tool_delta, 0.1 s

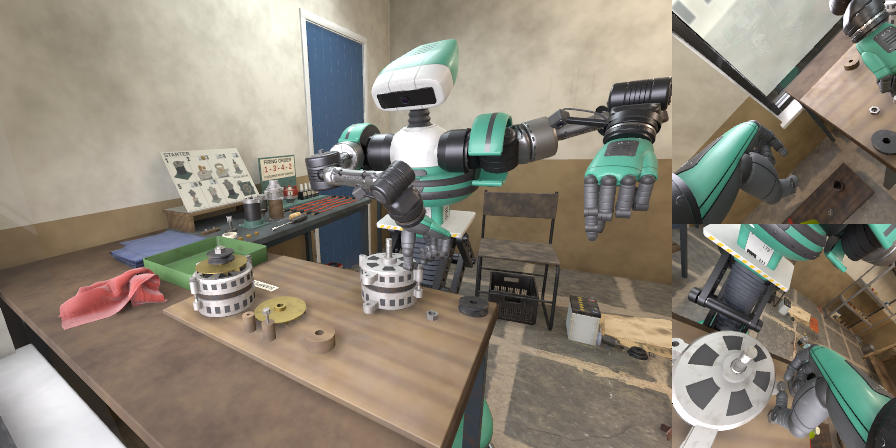R 164 272 625, 0 100 -1, 77 1 64, 8, tips 18 30 106, 18 63 108, 7 43 74, -9 41 66, -21 39 60. L 397 150 477, 1 100 0, 73 0 69, 19, tips 15 -23 124, 15 -71 125, 6 -44 74, -10 -40 66, -21 -39 60. Base. Camera 371, -1 25 97, 100 5 0

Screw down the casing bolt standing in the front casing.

R499500500500500501494t500505500i501495500m500500500r500500500l500500500 L500500500500500500501t500500500i500500500m500500500r500500499l500500500 B500500500
